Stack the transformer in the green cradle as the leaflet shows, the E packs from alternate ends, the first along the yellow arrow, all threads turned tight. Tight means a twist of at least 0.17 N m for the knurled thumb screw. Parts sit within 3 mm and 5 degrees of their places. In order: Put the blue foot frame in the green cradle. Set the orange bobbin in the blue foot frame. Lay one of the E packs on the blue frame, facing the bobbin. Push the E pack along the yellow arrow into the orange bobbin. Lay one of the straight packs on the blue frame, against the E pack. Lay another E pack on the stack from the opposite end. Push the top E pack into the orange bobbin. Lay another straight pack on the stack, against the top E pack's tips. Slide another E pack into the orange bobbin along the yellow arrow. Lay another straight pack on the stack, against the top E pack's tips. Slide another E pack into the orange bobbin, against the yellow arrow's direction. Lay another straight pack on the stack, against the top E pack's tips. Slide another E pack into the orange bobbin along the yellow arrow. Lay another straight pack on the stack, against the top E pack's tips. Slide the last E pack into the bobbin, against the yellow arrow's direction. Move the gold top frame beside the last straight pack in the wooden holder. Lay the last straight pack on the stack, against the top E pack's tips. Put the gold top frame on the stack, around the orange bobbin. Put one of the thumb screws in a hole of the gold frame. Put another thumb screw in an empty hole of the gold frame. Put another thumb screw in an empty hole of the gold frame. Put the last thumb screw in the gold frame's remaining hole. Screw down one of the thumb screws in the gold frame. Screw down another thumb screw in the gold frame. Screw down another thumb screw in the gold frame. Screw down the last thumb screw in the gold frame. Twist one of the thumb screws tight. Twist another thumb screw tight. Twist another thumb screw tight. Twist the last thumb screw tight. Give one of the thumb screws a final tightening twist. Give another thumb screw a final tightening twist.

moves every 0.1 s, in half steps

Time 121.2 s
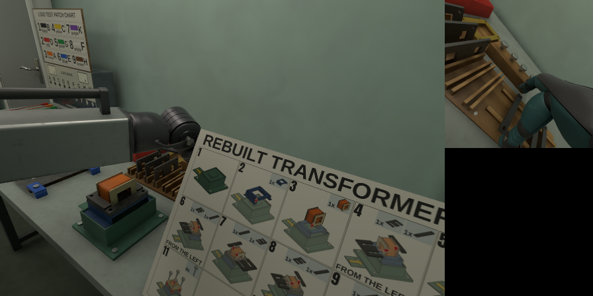C525 R496591379511599493544501590093t515490622i524604619m507605623r492532578l482532570e462539341

R500524500
R500520500
R498512501
R500506500
R500502500
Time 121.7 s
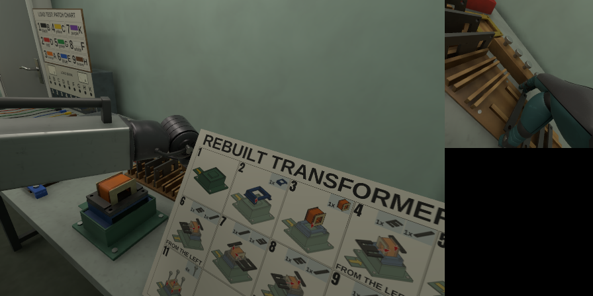C525 R496595379511599493543501590093t515490622i524604619m507605623r492532578l482532570e462542341

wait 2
Rt501504500i498503499m497498500
Ri499502499
Ri499502499
Rt500502500i500502499m500498500
Ri500504498m500498500
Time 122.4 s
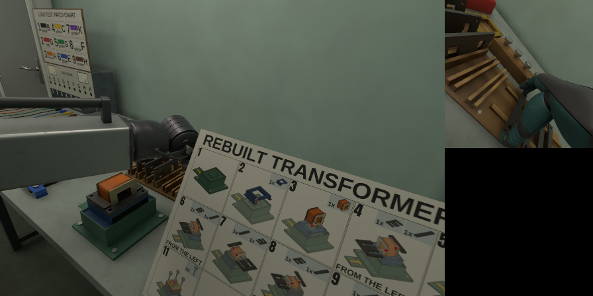C525 R496595379511599493543501590093t516494622i523606618m504603623r492532578l482532570e462542341

Ri500505498
Rt500502500i500505498
Ri500505498m500498500
Rt500503500
Rt499502500
Ri500502499m500497500
hold
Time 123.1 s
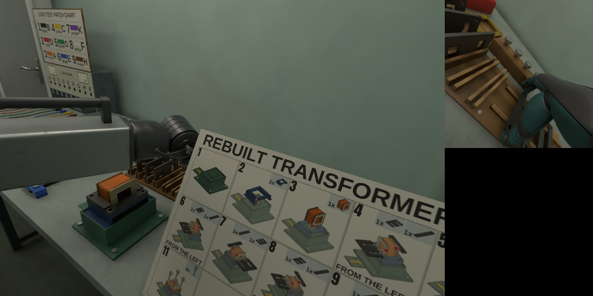C525 R496595379511599493543501590093t516495622i523614614m504603623r492532578l482532570e462542341

hold
R500496500
R500488500
R495474496
R488458488
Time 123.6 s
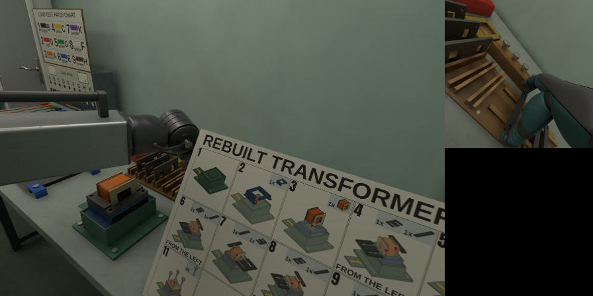C525 R495590378511599493543501590093t516495622i523615614m504603623r492532578l482532570e461540340

R478440479
R471428471
R463434462
R455446457
R448466450
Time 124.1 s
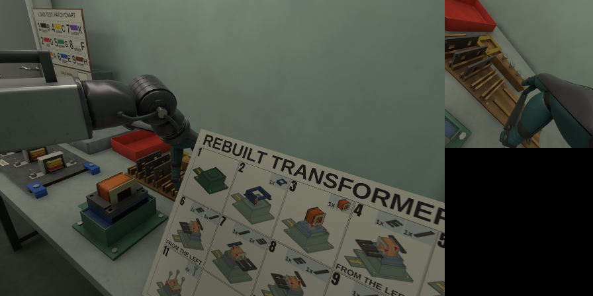C525 R485574368512599493543501590093t516495622i523615614m504603623r492532578l482532570e452525331

R439486443
R435496439
R434500438
R434502438
R437504443
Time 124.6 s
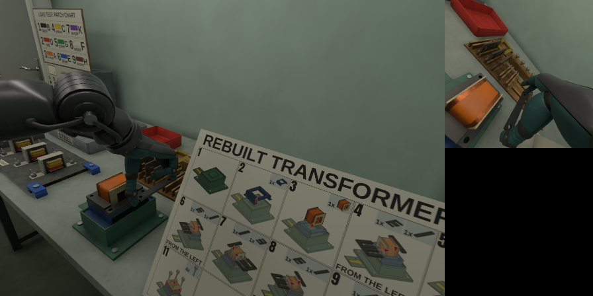C525 R467573351512599493543501590093t516495622i523615614m504603623r492532578l482532570e433524315

R446510458
R457514475
R470514493
R486512504
R496506505
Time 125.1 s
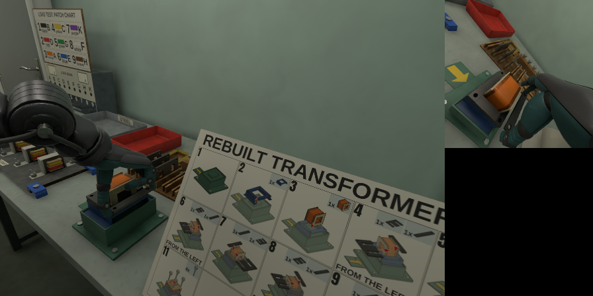C525 R458576346511599493544501590093t516495622i523615614m504603623r492532578l482532570e423527308

R499502503
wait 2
R499502503
R496502505
R493504507
R491506508
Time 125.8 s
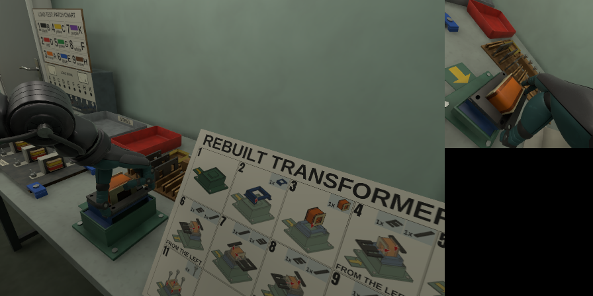C525 R456577347511599493543501590093t516495622i523615614m504603623r492532578l482532570e422527309

R493504507499500503500
R493504507
R494504506
R496504505
hold
